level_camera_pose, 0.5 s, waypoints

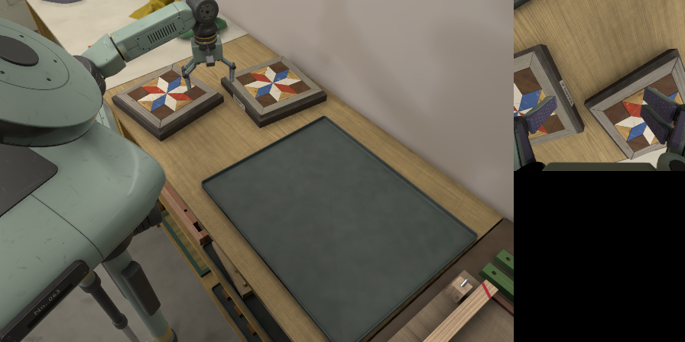R -146 743 995, 0 100 0, -98 0 -21, 120. Base. Camera 882, 0 76 65, 100 1 0
R463686499500600500402500479120 B500500500

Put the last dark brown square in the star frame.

R487686492499600500400499499120
